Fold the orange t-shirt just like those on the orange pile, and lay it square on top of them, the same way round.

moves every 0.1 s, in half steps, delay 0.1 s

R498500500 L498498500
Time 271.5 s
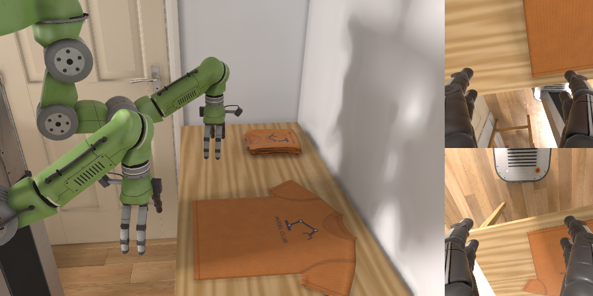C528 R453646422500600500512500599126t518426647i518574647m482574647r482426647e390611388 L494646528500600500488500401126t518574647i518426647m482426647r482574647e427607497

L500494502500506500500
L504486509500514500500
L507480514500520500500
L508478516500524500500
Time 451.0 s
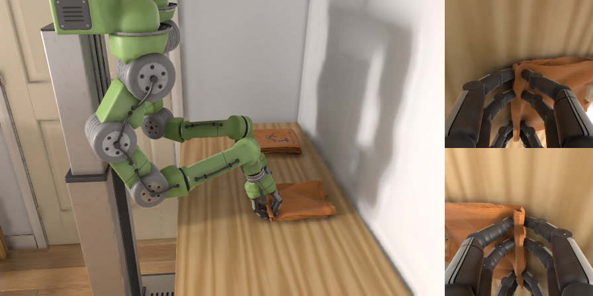C528 R539690496534593512407535493008t519488649i518512648m482512648r482488649e451636452 L537690526535593493593465507008t518510648i518487647m482489648r482511648e442638556

Rt500523489i500474486m500473485r500529484 Li500508499
Rt500532482i500462475m500462474r500541473 Li500508499m500503498
Rt500533480i500459471m500460471r500544469 Li500504498m500505498r500494498
Rt500532480r500543470 Lt500486494i500518491m500520491r500479491
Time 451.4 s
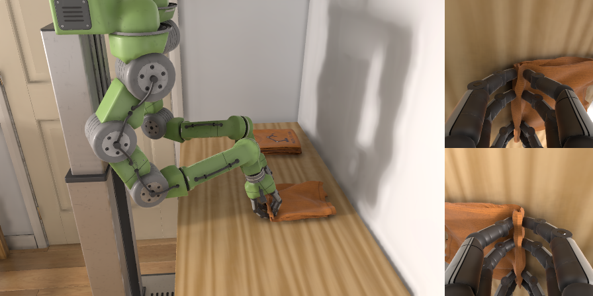C528 R539690496534593512407535493004t519490648i518510646m482508647r482490647e451636452 L537690526535593493593465507006t518513648i518491648m482489648r482511648e442638556

Ri500460472 Lt500475487i500532480m500534480r500465480
Lt500468481i500540470m500542470r500457470
hold
Lr500459470
Li500539472
hold
R500498500 L500498502
R500492500 L500492500
R500484500 L500484500
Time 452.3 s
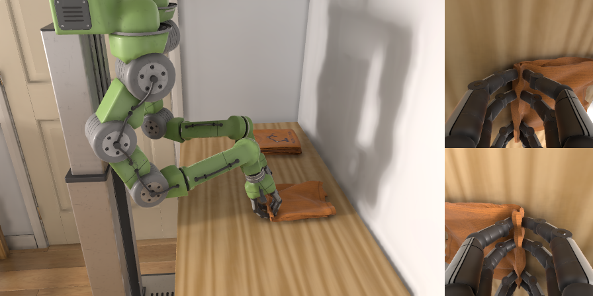C528 R539690496534593512406535492004t519490648i518510646m482508647r482490647e451636452 L537690526535593493593465507002t518511647i518492647m482491647r482509647e443638556

R502480500 L500480500
R502476500 L502476500
R502474500 L502474500500498498500
R504470499 L502470500
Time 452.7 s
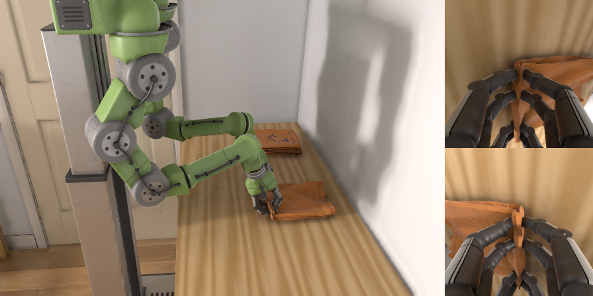C528 R540687496533593512406534493004t519490647i518510646m482508647r482490647e451635452 L537686526535593493593465507002t518511647i518492647m482491647r482509647e443638556

R504468499 L502470499
R502468500 L504468501502500500500
R504466501499500498500 L504466501
R504466499 L504464499
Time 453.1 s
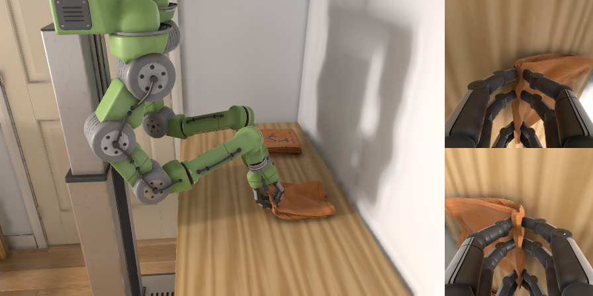C528 R541679496534593512407535493004t519490647i518510646m482508647r482490647e453634453 L538679527536593495593464508002t518511647i518492647m482491647r482509647e445636555

R506462501 L506462499
R506462499500500498500 L506462499500500498500
R508460500 L508460502
R508462500500500498500 L508460502501500496500
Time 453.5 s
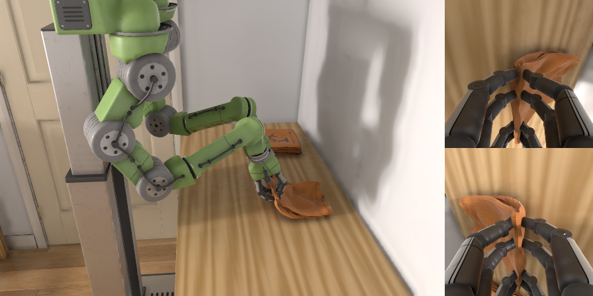C528 R542672496535593512407536492004t519490647i518510646m482508647r482490647e455632454 L540672526537593495593464508002t518511647i518492647m482491647r482509647e448635554

R510460502499500496500 L510460500
R510460502499500496500 L510460500501500496500
R510458500501500496500 L510460500499500496500
R512458501501500496500 L510460500499500496500
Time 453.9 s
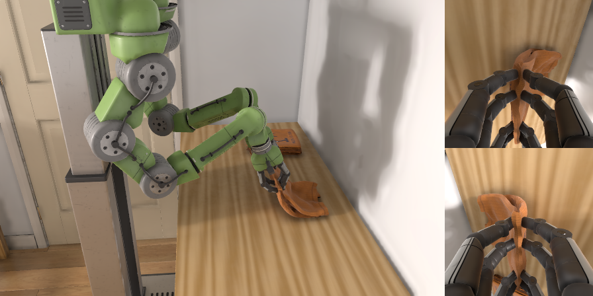C528 R545664496537592512408538492004t519490648i518510646m482508647r482490647e456631455 L542664527539592495592462508002t518511647i518492647m482491647r482509647e450634553

R512460501501500496500 L510460500501500496500
R510460500501500496500 L510458500501500496500
R508460500 L508460500501500496500
R508458502499500496500 L508460502
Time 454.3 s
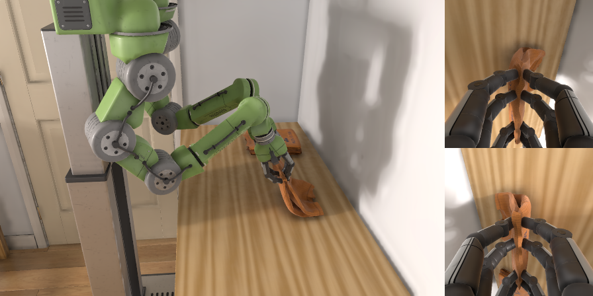C528 R547656497540591513409541493004t519490648i518510646m482508647r482490647e459629457 L545656527541591495591459508002t518511647i518493647m482491647r482509647e453632552

R506460501499500496500 L508460500501500496500
R506460501499500496500 L506460499
R506460499501500496500 L504460499499500496500
R504462499501500496500 L504462501499500496500
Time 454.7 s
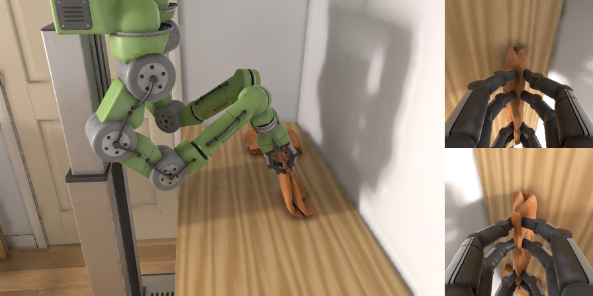C528 R549647497542590512410543492004t519490648i518510646m482508647r482490647e462627458 L547648527543590496590457507002t518511647i518493647m482491647r482509647e457630551

R504464499 L504464501501500496500
R504466501501500496500 L504464501501500496500
R504468501 L504466499501500496500
R504468501499500496500 L502470500
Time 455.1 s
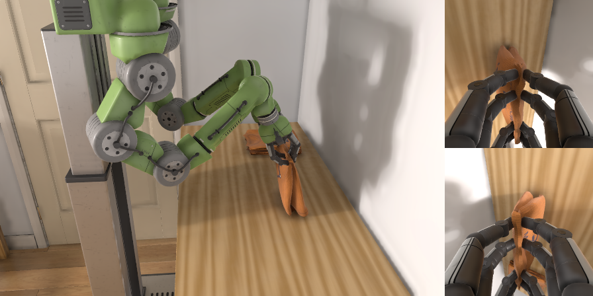C528 R551640497544589513411545493004t519490648i518510646m482508646r482490647e464624459 L548640527546589495589454507002t518511647i518493646m482491647r482509647e459627550

R502470500 L502472500500500498500
R500474500 L502474500
R500476500500500498500 L500474500499500496500
R502478500501500496500 L500478500
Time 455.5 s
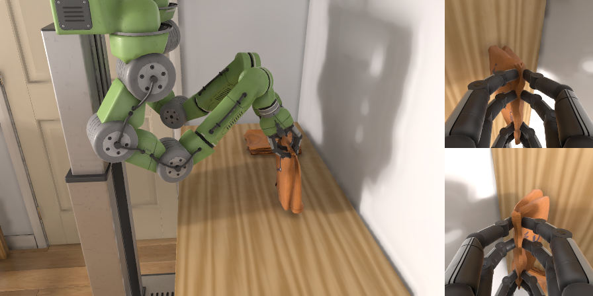C528 R552634497546588512412547492003t519490648i518509646m482508646r482490647e466622460 L549634527547588496588453507002t518511647i518493646m482491647r482509647e461625549

R500482500 L500482500
R500486500 L500486500500500498500
hold
hold
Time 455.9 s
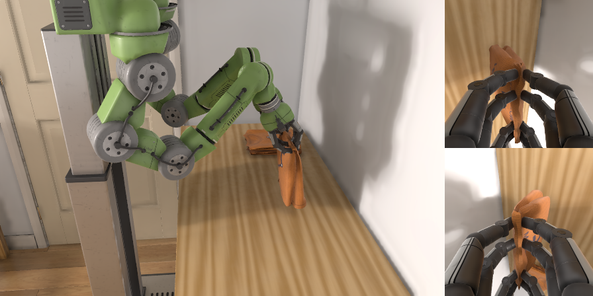C528 R552630497547587513413548493003t519490648i518509646m482508646r482490647e468621461 L550630527549587496587452507002t518511647i518493646m482491647r482509647e462624549

hold
hold
hold
hold
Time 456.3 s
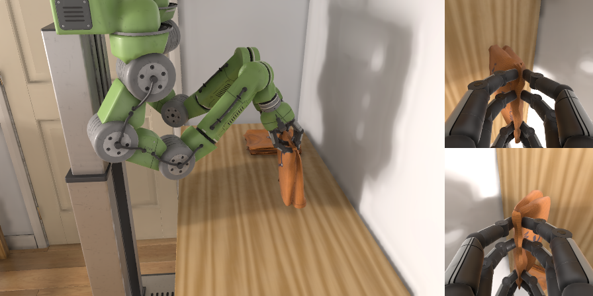C528 R552630497547587513413548493003t519490648i518509646m482508646r482490647e468621461 L550630527549587496587452507002t518511647i518493646m482491647r482509647e462624549

hold
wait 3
R497498503 L497498503
R496496507500502498500 L498496508500502500500
R495496513500504498500 L497496512
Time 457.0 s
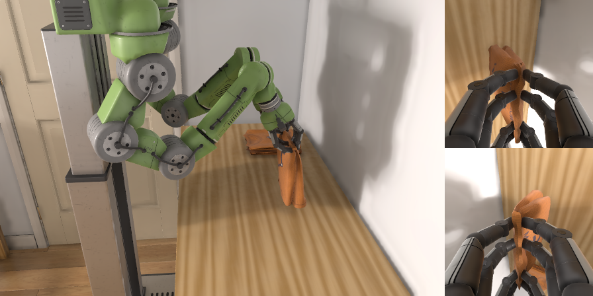C528 R552630497547587513413548493003t519490648i518509646m482508646r482490647e468621461 L550630528549587496587452507002t518511647i518493646m482491647r482509647e462623549

R494496515 L496496516500502500500
R493494519500504500500 L497494520500504498500
R492492523500504498500 L499492522500504498500
R492494525500504498500 L498494524500504498500
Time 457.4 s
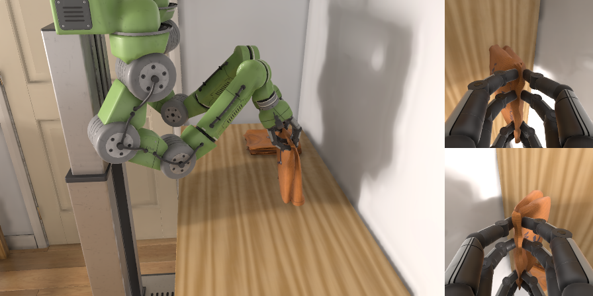C528 R552629501548587511413549495003t519490648i518509646m482508646r482490647e468620462 L550629531549587494587451505002t518511647i518493646m482491647r482509647e462623550

R490494524500504498500 L496494526500506500500
R489492526500506500500 L495492528500506500500
R491492527500506500500 L497492528500504498500
R491494527500504498500 L497494528500504498500
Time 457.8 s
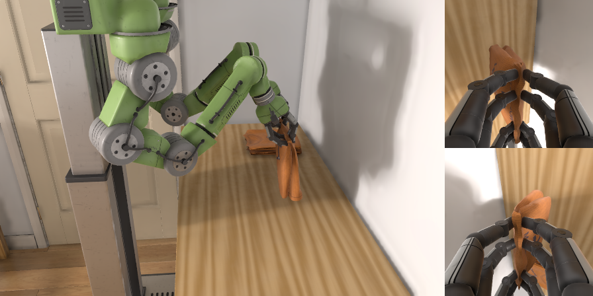C528 R550628506549587510413549498003t519490648i518509646m482508646r482490647e469620464 L549628536549587493587451502002t518511647i518493646m482491647r482509647e461623551

R491494527500504498500 L498494526500506500500
R492494525500504498500 L496492524500506500500
R492492523500504498500 L497492522500504498500
R493494519500504500500 L497494520500504498500
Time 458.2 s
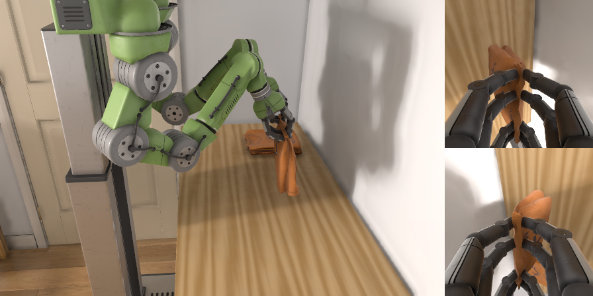C528 R549627512550586508413550501003t519490648i518509646m482508646r482490647e470619467 L549627542549587491587451499002t518511647i518493646m482491647r482509647e461623553

R494494517500504500500 L498496518
R495496513 L497496514
R496498509500502498500 L498496508500502500500
R497498503
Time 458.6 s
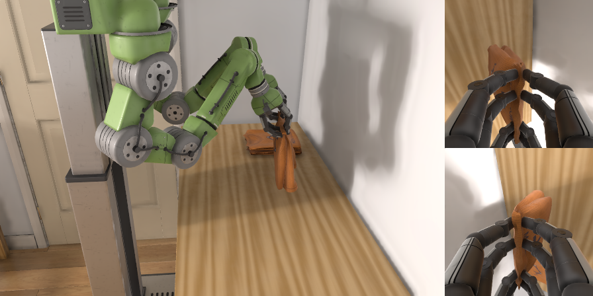C528 R548626515550586507414550503003t519490648i518509646m482508646r482490647e471618469 L549626546549586490587450497002t518511647i518493646m482491647r482509647e460623553

L498498501
hold
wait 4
R497498497
hold
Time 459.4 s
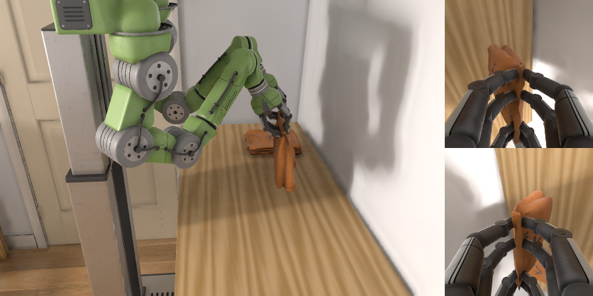C528 R548626516551586507414551503003t519490648i518509646m482508646r482490647e471618469 L549626546549586489587450497002t518511647i518493646m482491647r482509647e460622553

hold
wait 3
B500504501
B498512502
B496522503
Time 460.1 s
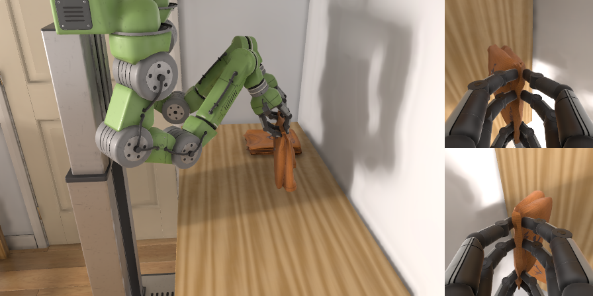C528 R548626516551586507414551503003t519490648i518509646m482508646r482490647e471618471 L549626547549587490587450497002t518511647i518493646m482491647r482509647e460622555

B494531505
B492540507
B490547508
B489554509
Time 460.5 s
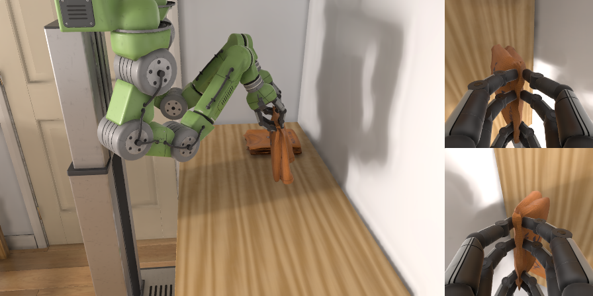C528 R544626529551586508414551502003t519490648i518509646m482508646r482490647e468618482 L545626560549587490587450498002t518511647i518493646m482491647r482509647e456622566

B489558510
B488561511
B488562511
B488562511
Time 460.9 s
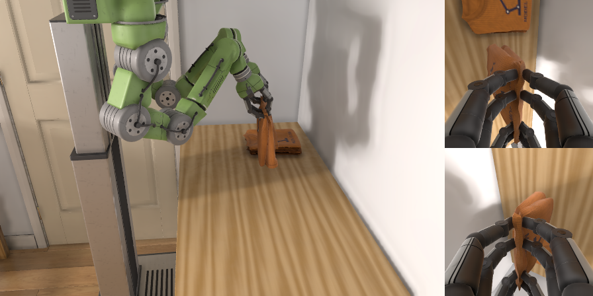C528 R536626560550586509414551499003t519490648i518509646m482508646r482490647e460618513 L536626591549587492587450501002t518511647i518493646m482491647r482509647e445622597

B488560510
B488557510
B490552509
B491545508
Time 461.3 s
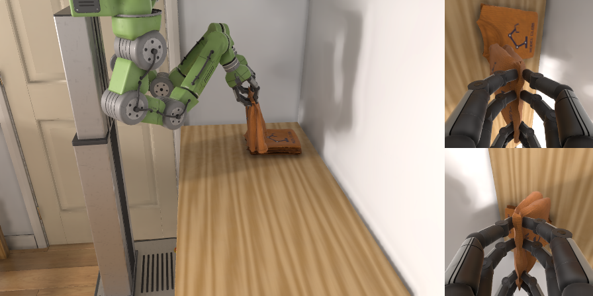C528 R527626589550586510414551497003t519490648i518509646m482508646r482490647e453618538 L526626619550586493587450504002t518511647i518493646m482491647r482509647e436622621

B493537506
B495528505
B497518503
B498508501
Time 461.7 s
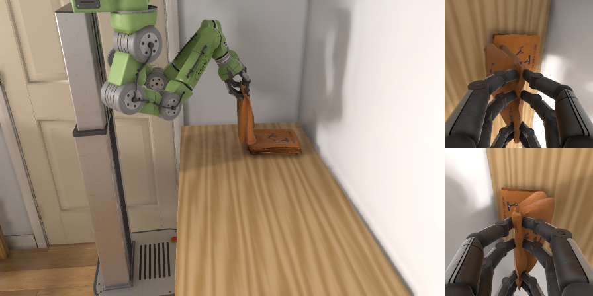C528 R522626604550586511414551495003t519490648i518509646m482508646r482490647e450618549 L520626634550586494587450505002t518511647i518493646m482491647r482509647e432622632

hold
hold
hold
hold
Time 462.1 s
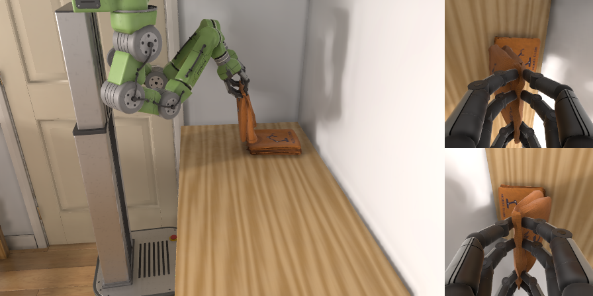C528 R521626604550586512414551495003t519490648i518509646m482508646r482490647e449618551 L520626635550586494587450505002t518511647i518493646m482491647r482509647e431622634

hold
hold
hold
hold
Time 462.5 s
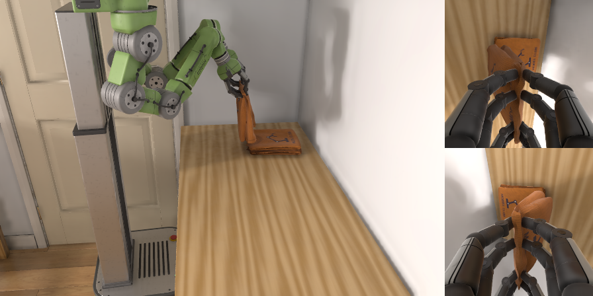C528 R521626605550586511414551495003t519490648i518509646m482508646r482490647e449618551 L519626636550586494587450505002t518511647i518493646m482491647r482509647e431622634

hold
hold
hold
hold
